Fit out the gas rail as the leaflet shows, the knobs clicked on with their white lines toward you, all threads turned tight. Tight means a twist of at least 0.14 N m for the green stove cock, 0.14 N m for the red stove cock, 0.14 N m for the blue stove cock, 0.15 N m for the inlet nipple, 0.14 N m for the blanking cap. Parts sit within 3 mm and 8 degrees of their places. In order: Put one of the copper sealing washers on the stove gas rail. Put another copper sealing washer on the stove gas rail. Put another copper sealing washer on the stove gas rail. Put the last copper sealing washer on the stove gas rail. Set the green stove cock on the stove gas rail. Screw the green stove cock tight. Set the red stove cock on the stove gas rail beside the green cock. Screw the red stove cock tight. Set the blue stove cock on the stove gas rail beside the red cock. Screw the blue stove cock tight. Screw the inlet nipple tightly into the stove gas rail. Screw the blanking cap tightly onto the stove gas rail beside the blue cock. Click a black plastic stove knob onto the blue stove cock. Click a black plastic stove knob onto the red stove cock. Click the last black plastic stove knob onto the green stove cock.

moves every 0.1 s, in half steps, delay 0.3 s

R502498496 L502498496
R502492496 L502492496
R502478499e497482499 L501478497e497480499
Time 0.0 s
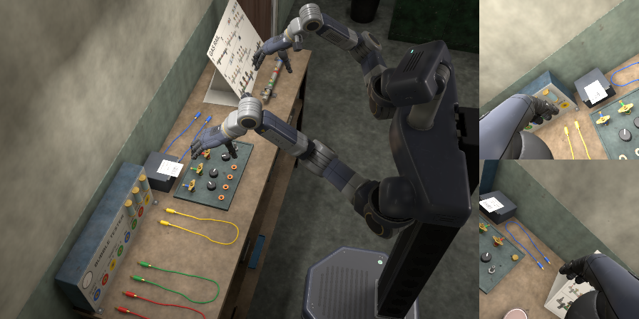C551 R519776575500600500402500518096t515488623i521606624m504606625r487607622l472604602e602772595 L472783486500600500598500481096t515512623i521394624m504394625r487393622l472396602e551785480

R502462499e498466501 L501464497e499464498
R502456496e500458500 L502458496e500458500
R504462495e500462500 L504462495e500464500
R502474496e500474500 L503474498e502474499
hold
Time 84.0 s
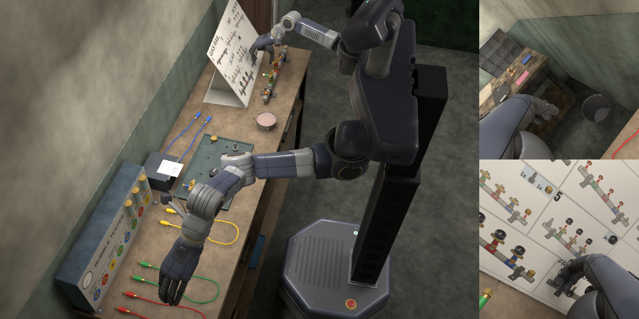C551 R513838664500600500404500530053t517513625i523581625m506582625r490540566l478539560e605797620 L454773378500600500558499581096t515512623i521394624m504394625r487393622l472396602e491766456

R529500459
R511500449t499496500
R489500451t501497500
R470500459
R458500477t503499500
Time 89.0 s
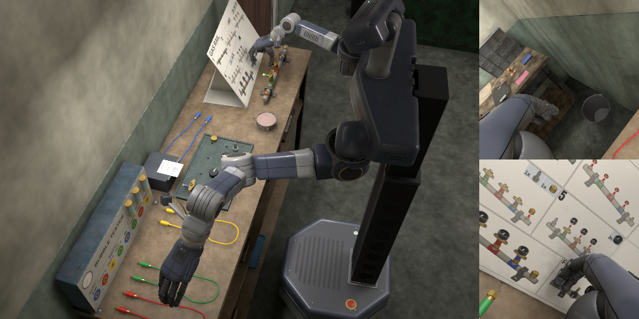C551 R511839662500600499405500530057t522510624i523582625m506582625r490540566l478539560e604798620 L454773377500600501558499581096t515512623i521394624m504394625r487393622l472396602e491766456

R495488484t483511497
R499472491
R496462486t501507500i500493500m501493500
R488460461t505503501i500488500m501488500e499488510
R473468425t509502501m500490500e493494507
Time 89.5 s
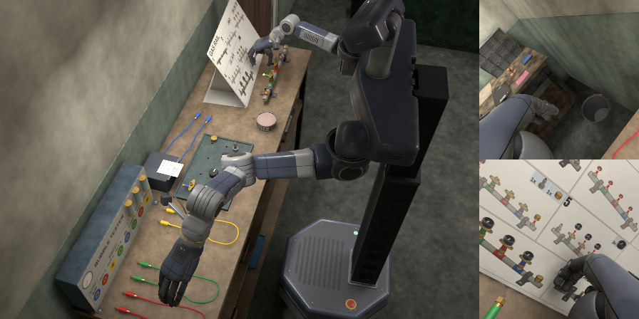C551 R510838659500600500405500530050t510517624i523582625m506582625r490540566l478539560e605799619 L454773378500600501558499581096t515512623i521394624m504394625r487393622l472396602e491766456

R462476404t505501501i500496500e483504503
R456484391t503502500i500501500m500499500e473508502
R455488389t502507499i500498500m500497499r500500498l500501498e464510503
R455490389t501501500i500499500m500499500r500500499l501500500e454510502
R456490389t500506499i500496500m500496499r500500499l501500499e445508503
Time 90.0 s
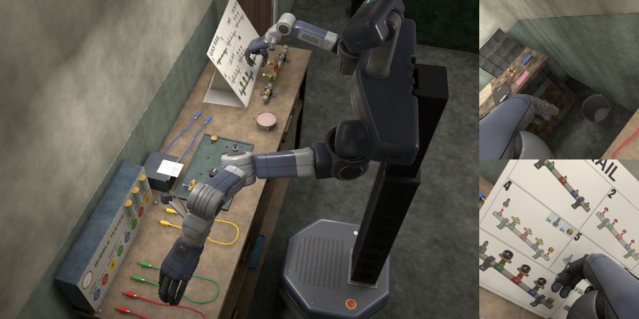C551 R503829642500600500405500530032t514523624i523570625m506570625r490540566l478539560e602798621 L455773378500600500558500581096t515512623i521394624m504394625r487393622l472396602e491766456

R456492389t500497501i500500501m500501501r500500501l500500501e437506504
R457494391i500501500e428506502
R457494391l500500501e421504497
R454496390m500501500e413502492
R454496390e406498485
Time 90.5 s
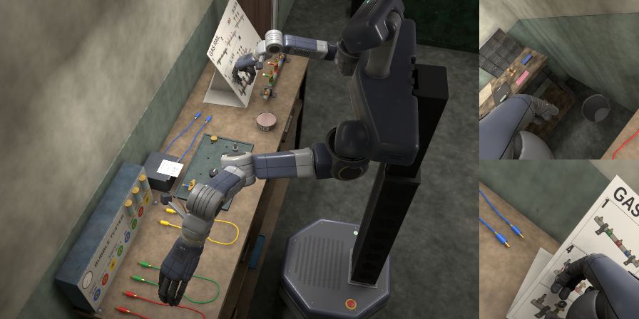C551 R492827614500600500405500530025t515528624i523568625m506568625r490540565l479539559e590800621 L454773378500600500558499581096t515512623i521394624m504394625r487393622l472396602e491766456

R457496391e405496479
R457496391e402494471
R457498391e402492462
R455500392e403490452
R455500389e406486445
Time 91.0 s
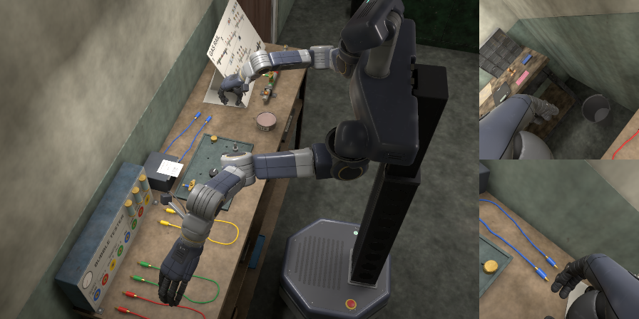C551 R479826583500600500405500530030t515524625i523570625m506570626r490540566l479539560e566800618 L454773378500600500558499581096t515512623i521394624m504394625r487393622l472396602e491766456

R455500389e412484437
R457500391e418482428
R457502391e424480422
R457504391e432480415
R457504391e440478410
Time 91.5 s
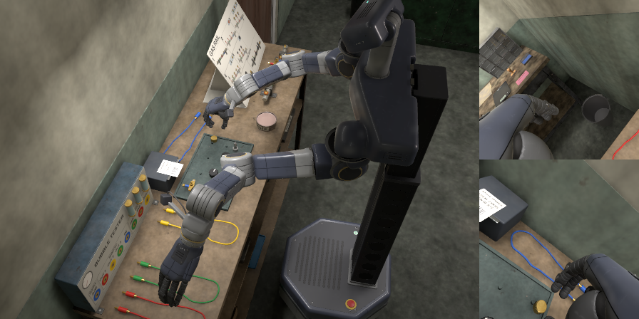C551 R466826553500600500405500530030t515524625i523570625m506570626r490540566l479539560e540796604 L454773378500600500558499581096t515512623i521394624m504394625r487393622l472396602e491766456

R457504391e447474406
R458508392e456472401
R459512394e466472394
R466518410e479478405
R478530441
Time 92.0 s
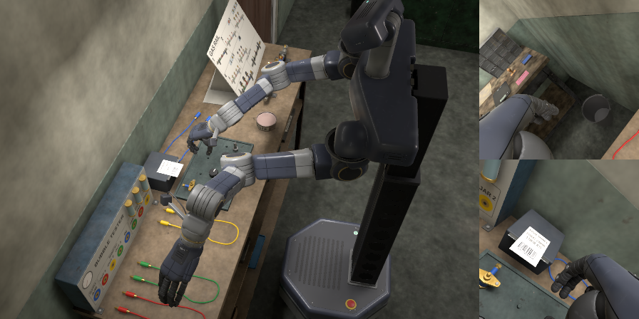C551 R453828522500600501405500530030t515524625i523570625m506570626r490540566l479539560e522790579 L454773378500600501558499581096t515512623i521394624m504394625r487393622l472396602e491766456

R489530471
R499516494
hold
hold
hold
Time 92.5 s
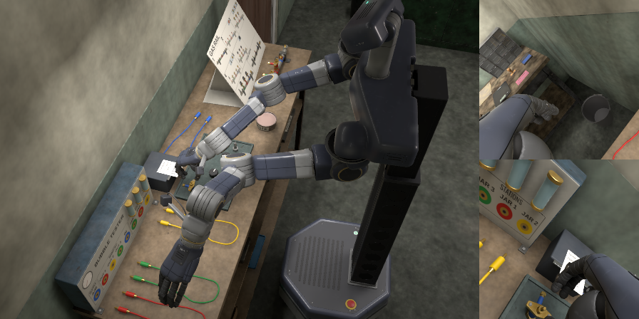C551 R445834501500600501405500530030t515524625i523570625m506570626r490540566l479539560e517786558 L454773377500600501558499581096t515512623i521394624m504394625r487393622l472396602e491766456

hold
hold
R502500503
hold
hold
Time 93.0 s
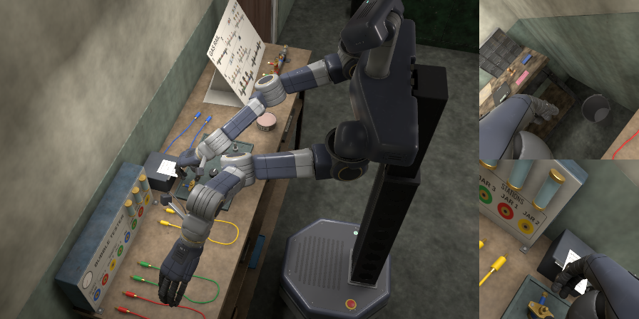C551 R445834501500600500405500530030t515524625i523570625m506570626r490540566l479539560e517786558 L454773377500600501558499581096t515512623i521394624m504394625r487393622l472396602e491766456

hold
R504520502
R505542504
R504550502
R504544502t500505500i500497501m500495500
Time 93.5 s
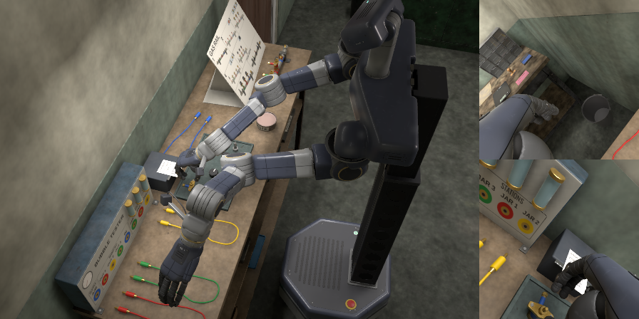C551 R445835502500600500405500530030t515524625i523570625m506570626r490540566l479539560e517786558 L454773378500600501558499581096t515512623i521394624m504394625r487393622l472396602e491766456

R504524502498500501500t500506500i500496501
R503506501t500506500i500495500m500494500
Rt500505500i500493500m500494500
R503498501t500505500i500493500m500494500
Rt499505500i500494500m500494500
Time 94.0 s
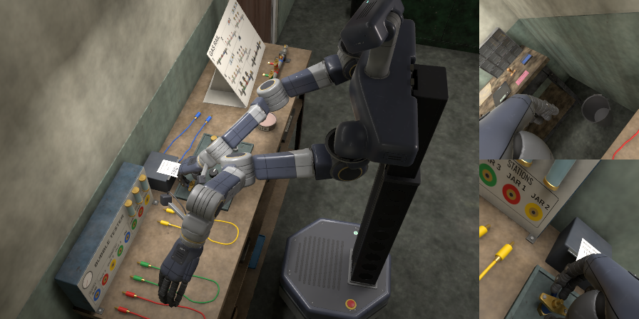C551 R445846502500600500405500530024t515528625i523568626m506566626r490540566l479539560e520791558 L454773377500600501558499581096t515512623i521394624m504394625r487393622l472396602e491766456

Rt499500499i500495499m500499499
Rt500508497m500497498l500500499
Rt501515495i499494498m500494497r500500497l501500497
Rt502520493i499492497m499491496
R504496502t502518494r500500497l501501497
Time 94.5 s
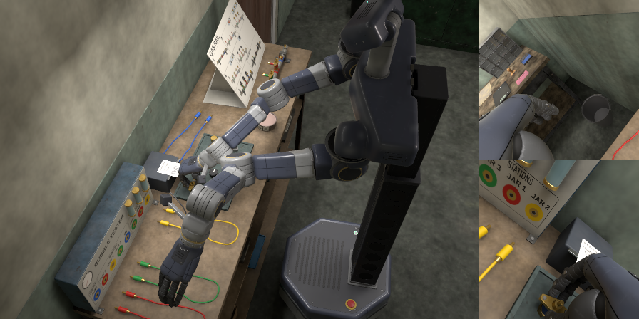C551 R445846502500600500405500530014t515531625i524560626m506561626r490540566l479539560e520791557 L454773377500600501558499581096t515512623i521394624m504394625r487393622l472396602e491766456

R504482502r500500497l501500497
R504466507i498491497l500500498
R514452527r500500497l500500498e494490532
R528448553e498494562
R542452580t503517494r500501497l500501498
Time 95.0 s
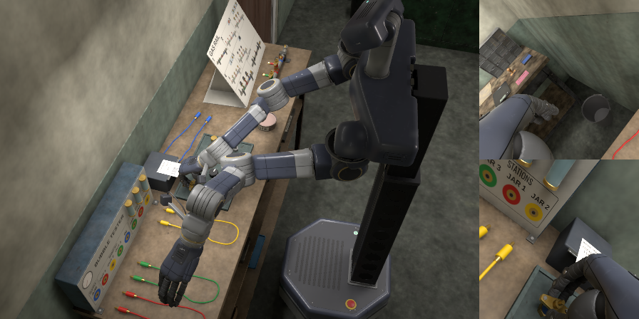C551 R445844502500600500404500530012t515533624i524560626m506560625r490540561l479539555e519790559 L454773377500600501558499581096t515512623i521394624m504394625r487393622l472396602e491766456

R552460597
R556468607
R557472608r500501498l500501498e546516594
R556474607e551512591
R557478608e561514585
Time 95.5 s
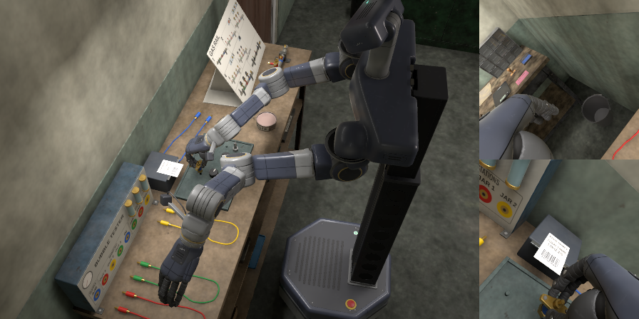C551 R455831521499600499404499530011t516533624i524560626m506560625r490541558l479540553e525794582 L454773378500600501558499581096t515512623i521394624m504394625r487393622l472396602e491766456

R557482608r499502499l500501500e570516579
R558482610e577514572
R558484610e583512567
R559484607e589508561
R556484607e592506551
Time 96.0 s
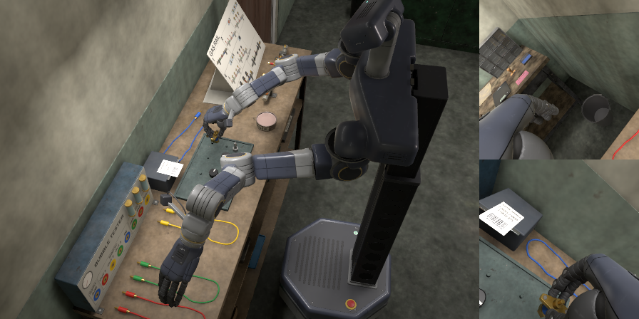C551 R468826547499600499404499530011t516533624i524560626m506560625r490542556l478541551e538797601 L454773377500600501558499581096t515512623i521394624m504394625r487393622l472396602e491766456

R556486607e596504542
R556488607e600504533
R557488608e602500525
R557488608e599498517
R557490608e594496508
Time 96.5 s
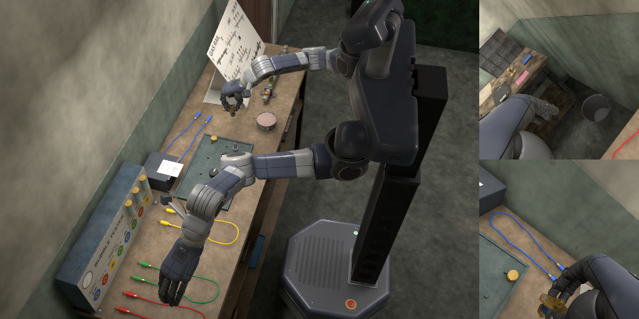C551 R483822577499600499404499530011t516533624i524560626m506560625r490543556l478542551e564800618 L454773378500600501558499581096t515512623i521394624m504394625r487393622l472396602e491766456

R557490608e585496502
R557492608e578494497
R556492607e570490495
R556492607e560488491
R556494607502500499500e551488492
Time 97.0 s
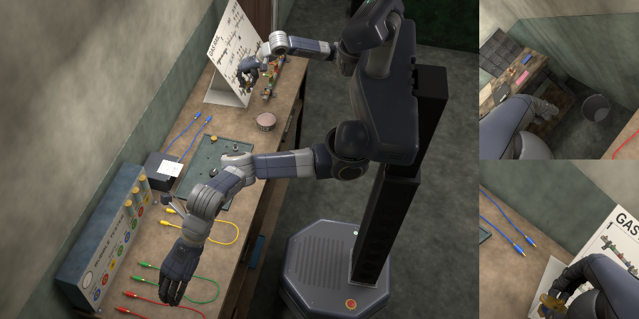C551 R499819610499600499404500530011t516533624i524560626m506560625r490543556l478542551e596800621 L454773378500600501558499581096t515512623i521394624m504394625r487393622l472396602e491766456

R556496607e542488496
R556498607e533488496
R556500607t501517495i498490496m500491496e525486499
R557502606e518484503
R557504606e511482507
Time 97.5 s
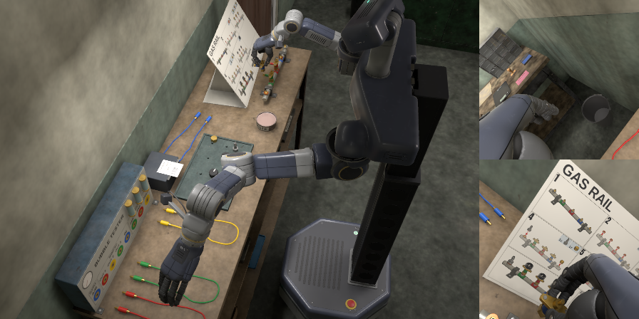C551 R513818637500600500404500530011t516533624i524560626m506560625r490543556l478542551e609797619 L454773378500600501558499581096t515512623i521394624m504394625r487393622l472396602e491766456

R555510605e504482510
R551520595e496486509
R536532567
R521538534
R509524511
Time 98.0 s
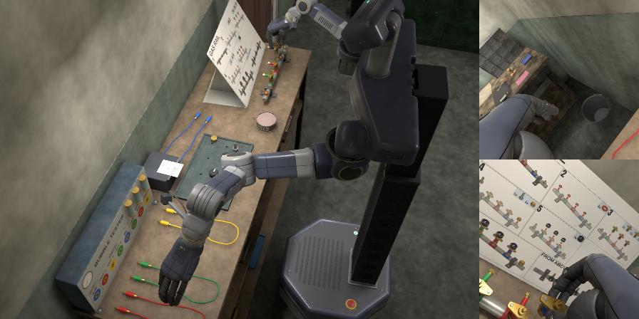C551 R528820667500600499404500530012t515533624i524559625m506560625r490543556l478542551e613793620 L454773378500600501558499581096t515512623i521394624m504394625r487393622l472396602e491766456

R503506501
hold
hold
hold
hold
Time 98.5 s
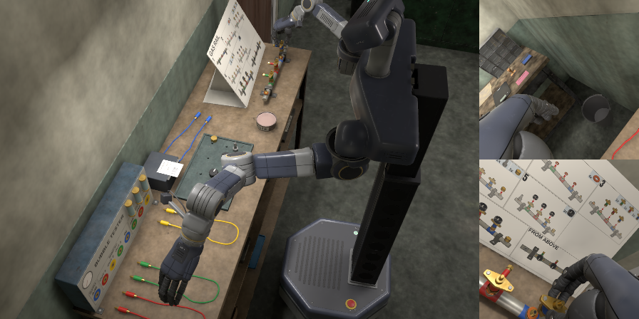C551 R533827677500600500404500530012t515533624i524559625m506560625r490543556l478542551e612794620 L454773378500600500558499581096t515512623i521394624m504394625r487393622l472396602e491766456

hold
R502496496t503518494
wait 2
R501498497
hold
R501504497500502500500
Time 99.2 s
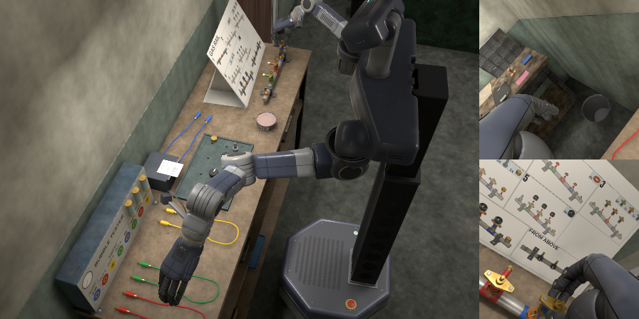C551 R533826677500600500404500530012t515533624i524559625m506560625r490543556l478542551e612794620 L454773378500600500558499581096t515512623i521394624m504394625r487393622l472396602e491766456

R499516498502506499500
R499524498504506500500
R501526497503504501500
R503524498
R503520498500502500500
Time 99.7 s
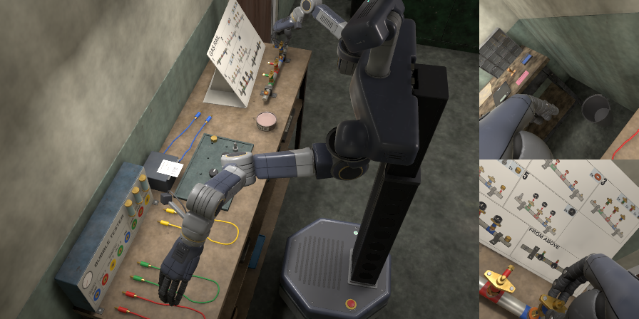C551 R532828677500600500405500532012t515533625i524559625m506560625r490543556l478542551e612795619 L454773378500600500558499581096t515512623i521394624m504394625r487393622l472396602e491766456

R502510499
R501502497
hold
hold
R499502498500540500500e486538478
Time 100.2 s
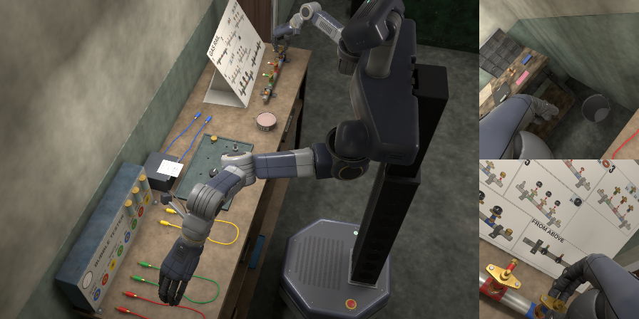C551 R532834677500600501406500534011t515533625i524559625m506560625r490543556l478542551e612798617 L455773378500600501558499581096t515512623i521394624m504394625r487393622l472396602e491766456

R502504499499584498500e474562462
R502502499500600500500
R502504499500594500500t503514496i499494498m500494498
R502502499501560502500t501505499i499498499m500498499
Rt500499500i500501500m500501500
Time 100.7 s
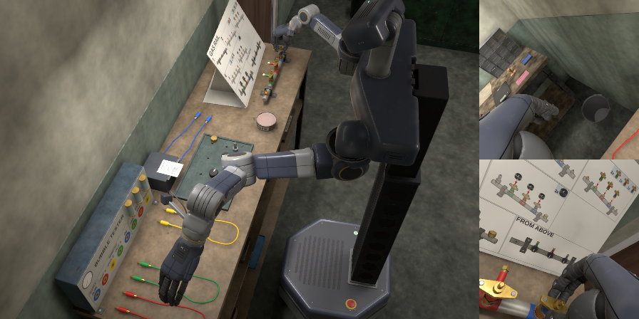C551 R532834677501600501420500560011t515533624i524559625m506560625r490543556l478542551e610805613 L455773378500600500558499581096t515512623i521394624m504394625r487393622l472396602e491766456

Rt501498500i500502500m500501500
Rt501497500i500503500m500502500
Rt500496500i500504500m500504500
Rt500489500i500512501m500512500r500498504l501498503
Rt500483500i500519501m500518500r500499504l500499503
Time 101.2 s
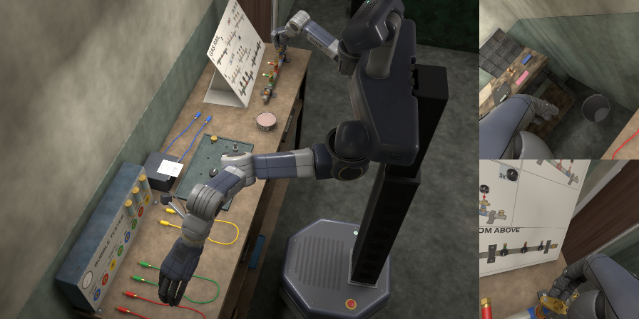C551 R532834677501600501455499589016t515530625i524560625m506562626r490543556l478542551e605809610 L454773378500600500558499581096t515512623i521394624m504394625r487393622l472396602e491766456

Ri500517500r500498507l500499504
Ri500514499r500500504l500499502
R503500501500502500500i500511499r500500503l500500502
R503500501i500506500r500500502l501498503
R496498498500494500500i500499500r500500502
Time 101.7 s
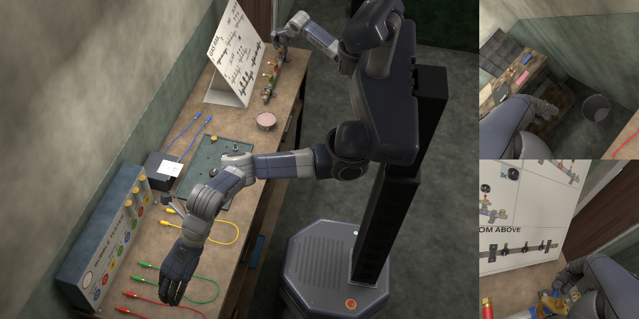C551 R532835676501600501455500589048t515515625i524576626m506579626r490541560l478541554e605809610 L454773378500600501558499581096t515512623i521394624m504394625r487393622l472396602e491766456

R470496490498470501500i500496501r500500502l501499503
R444494485497444502500e492476526
R433500494499432503500t500501500i500498500r500499501e482466537
R439510511501430502500
R463516527500430500500
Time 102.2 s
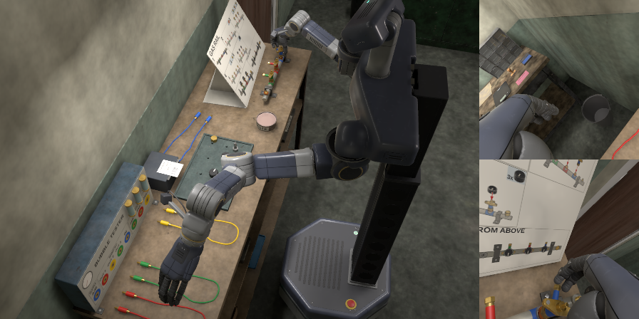C551 R530835676501600500447500585056t515512625i524584625m506581625r490541565l479538558e605808611 L454773378500600500558499581096t515512623i521394624m504394625r487393622l472396602e491766456

R490514537500434500500
R515506540499460503500
R534500536500486504500
R547498523
R551498506
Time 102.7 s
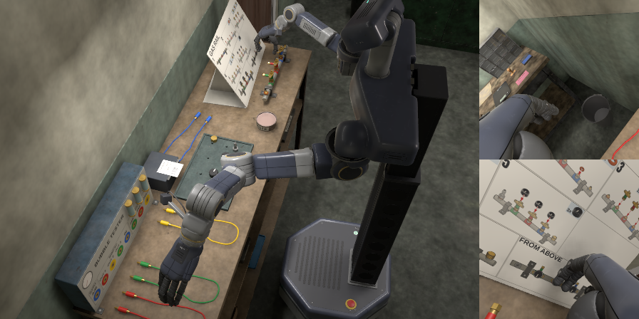C551 R517837680501600499407501535054t515512625i524582625m506581625r490540566l479539560e598798621 L454773378500600500558499581096t515512623i521394624m504394625r487393622l472396602e491766456

R547500485t498498500
R540500469t498496500e539516479
R521498454
R502498450t500496499
R481500453
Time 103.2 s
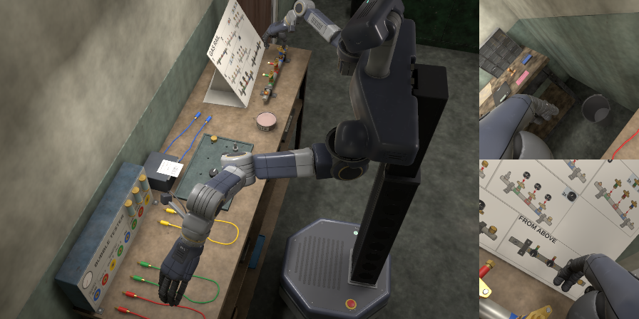C551 R528838684499600500404499530051t515515625i524582625m506581625r490540566l479539560e602799620 L454773378500600500558499581096t515512623i521394624m504394625r487393622l472396602e491766456

R465500465t502498500
R455500483t503499500
R453500503t504501500
R462498526t503503500
R475498539t502504501
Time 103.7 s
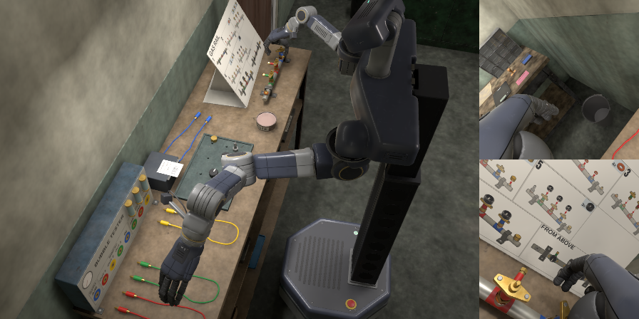C551 R527838673499600500405500530057t512510624i524582625m506581625r490540566l479539560e606803615 L455773378500600500558500581096t515512623i521394624m504394625r487393622l472396602e491766456

R493498546t500505501
R515498547t499505500
R534498536t498504500e505482511
R548500520502500499500t497502500
R554500500t496500500
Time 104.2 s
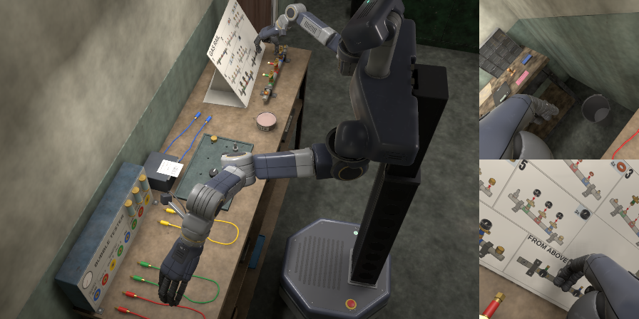C551 R518838680500600499404500530056t518510625i524582625m506581625r490540566l479539560e597799621 L454773378500600500558499581096t515512623i521394624m504394625r487393622l472396602e491766456

R549500480
R533500461t497496500
R515498451
R493498450t501495500
R476500456t502496500
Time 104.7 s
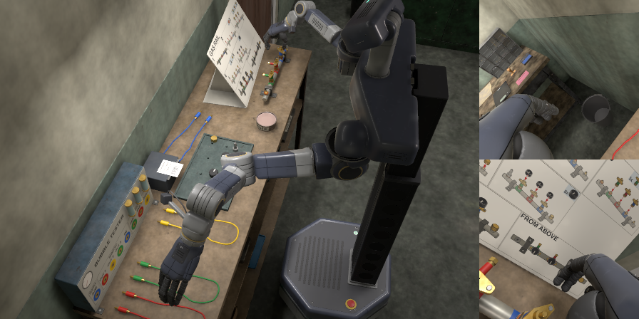C551 R529838684500600500405500530049t514517624i524582625m506581625r490540566l479539560e603799620 L455773378500600500558500581096t515512623i521394624m504394625r487393622l472396602e491766456

R462500472t503497500
R452500490t504499500e477490516
R455498511t504501500
R464498529t503503500
R481498542t501504500
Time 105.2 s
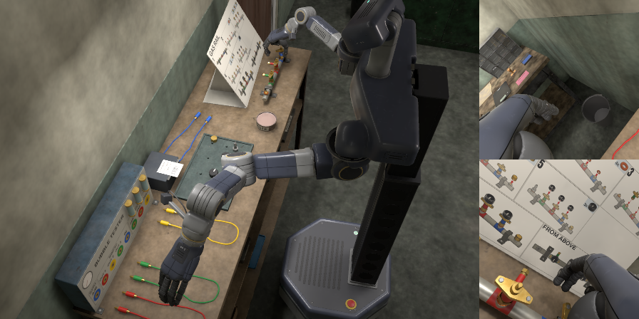C551 R524838673500600500404500530057t513509624i524582625m506581625r490540566l479539560e604803616 L454773378500600500558499581096t515512623i521394624m504394625r487393622l472396602e491766456

R501498548t500505500
R523498545t499505500
R539500533t497503500
R549500512
R551500492t496499500
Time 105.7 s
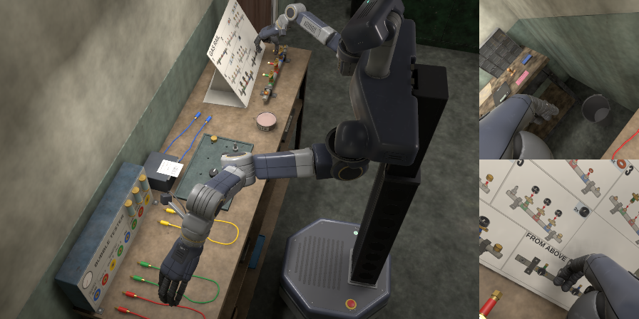C551 R518838681500600499405500530055t518511624i524582625m506581625r490540566l479539560e597798622 L454773378500600501558499581096t515512623i521394624m504394625r487393622l472396602e491766456

R543500474t497498500
R529498459t498496500e537518475
R509500450
R489500451t501495501
R469500460
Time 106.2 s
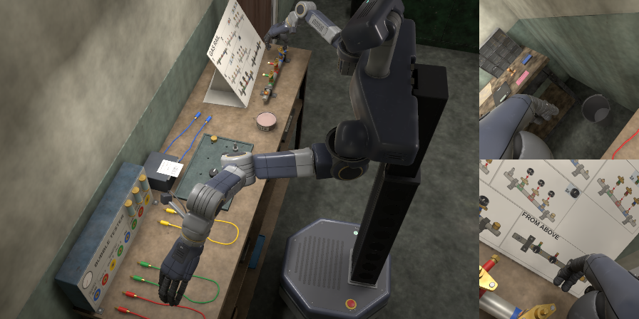C551 R529839683500600500405500530050t514516624i524582625m506581625r490540566l479539560e603800619 L455773378500600500558500581096t515512623i521394624m504394625r487393622l472396602e491766456

R458498477t503498500
R451498497
R456498515t504502500
R469498526t503504500
R483498529t501505500
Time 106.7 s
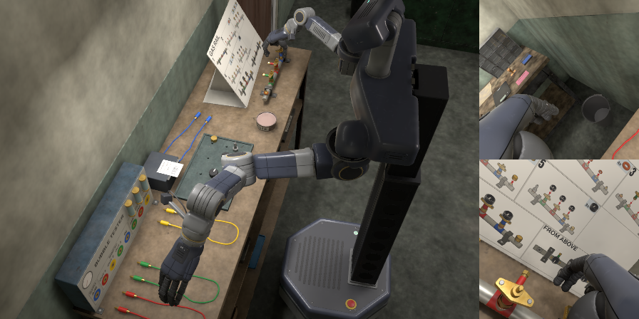C551 R525839673500600500404500530057t513509625i524582625m506581625r490540566l479539560e605804615 L454773378500600500558499581096t515512623i521394624m504394625r487393622l472396602e491766456

R493498527t500505500
R503498524t498506500
R506498522t495507500
R506498522t492508500
Rt489509499
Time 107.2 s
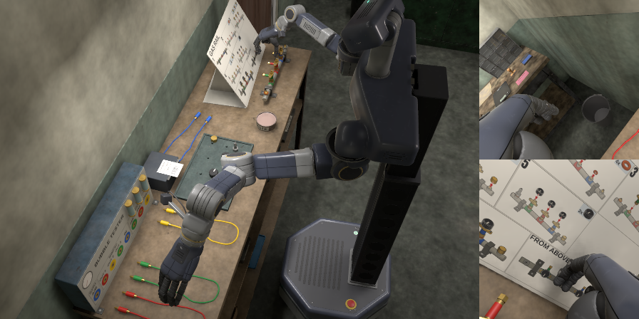C551 R517839679500600499405501530058t520508625i524582625m506581625r490540566l479539560e597800621 L454773378500600501558499581096t515512623i521394624m504394625r487393622l472396602e491766456

Rt487509499
Rt485510499
R505498509t484510499
Rt483511498
Rt482511498
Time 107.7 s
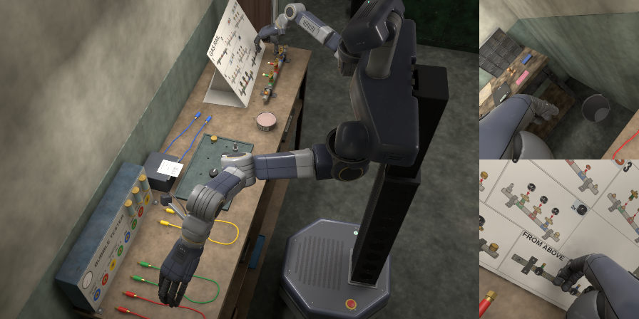C551 R517839681500600499405500530057t523509624i524582625m506581625r490540566l479539560e596798622 L454773377500600501558499581096t515512623i521394624m504394625r487393622l472396602e491766456

R500498496t481511498e505498501
R494494483t481512497e510502496
R495482484t484511497e507498500
R500466493t494508499i500497500m500497500
R498462473t503505501i500495500m500495500
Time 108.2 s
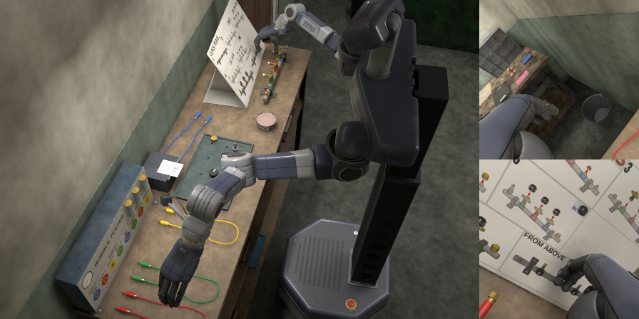C551 R517839679500600499405500531054t515513624i524582625m506581625r490540566l479539560e597799621 L454773377500600501558499581096t515512623i521394624m504394625r487393622l472396602e491766456

R488464439500500500500t509502502i500495500m500495500
R480474409500502500500t508500501i500495500m500495500
R473480390500504500500i500495500m500495500e511526477
R472488381t501501500i500499500m500499500e507526477
R472492381500504500500t501507499i500498500m500498499r500500499l500500499e498528478
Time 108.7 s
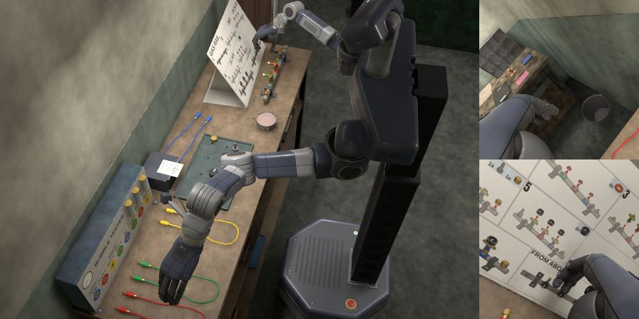C551 R514832672500600500405500530039t511522624i524577625m506577625r490540566l479539560e599799620 L454773378500600500558500581096t515512623i521394624m504394625r487393622l472396602e491766456

R470494382498506501500t500501500i500499500m500499500r500501500l500501500e489528478
R470496382497506499500t500498500i500498500r500500501e481524481
R470498382499506498500r500500501l500500501e473522483
R470498382500506500500e466522486
R470498382500506500500e459520487
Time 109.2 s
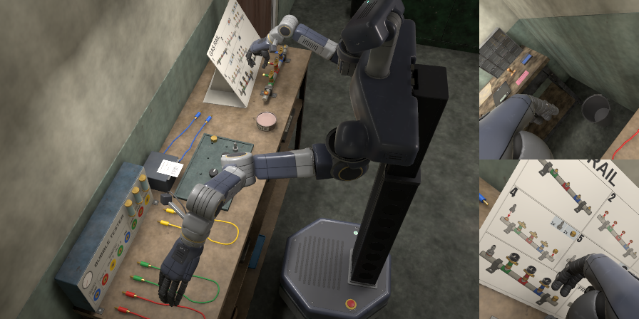C551 R506828640500600500406499534032t515526624i524573625m506573625r490540565l479539559e601808613 L454773378500600500558499581096t515512623i521394624m504394625r487393622l472396602e491766456

R470500382498506501500e451516488
R470502382498506501500e442514489
R471504384500508500500e433510490
R471506384500508500500e424506488
R470506382500506500500e417504483
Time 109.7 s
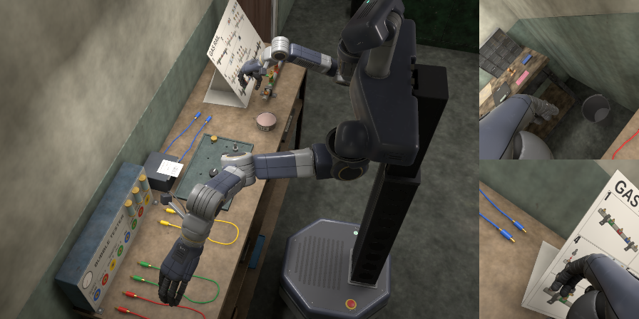C551 R498828608500600500408500540035t515522624i524572625m506572625r490540566l478539560e591813609 L454773378500600500558499581096t515512623i521394624m504394625r487393622l472396602e491766456

R470508382497504499500e413500476
R471510384497504499500e410498468
R472514386500504500500e410496461
R473520387500504500500e416494455
R480530414
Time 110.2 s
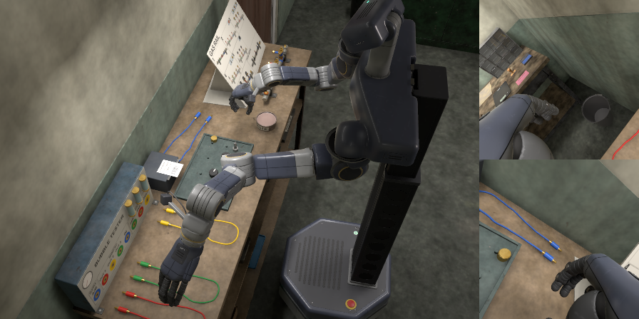C551 R489830575500600500411500546035t515522624i524572625m506572625r490540566l478539560e570815604 L454773378500600500558499581096t515512623i521394624m504394625r487393622l472396602e491766456

R490536450498502501500
R496526479
R501510495
hold
hold
